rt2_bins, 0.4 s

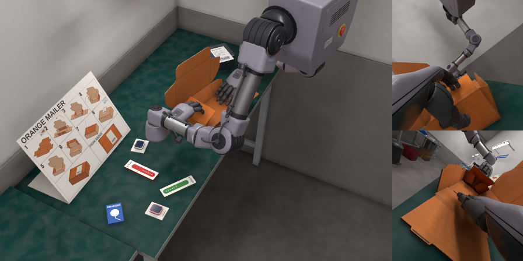R 335 -100 748, 1 19 -98, -4 98 19, 30, tips 55 104 74, 30 143 97, 5 155 100, -20 145 97, -44 122 86. L 314 209 859, -2 -64 -77, 3 77 -64, 64, tips 15 -9 124, 24 -85 125, 5 -90 126, -14 -86 122, -36 -86 110. Base. Camera -524 1213 2112, 45 -54 -71, -77 -64 0

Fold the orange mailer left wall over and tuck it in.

0 128 128 128 128 128 128 215 128 128 128 128 128 128 128 128 128 128 128 128 128 128 128 129 130 126 130 129 128 93 128 128 128 128 128 128 128 131 128 128 128 128 128 128 128 128 128 128
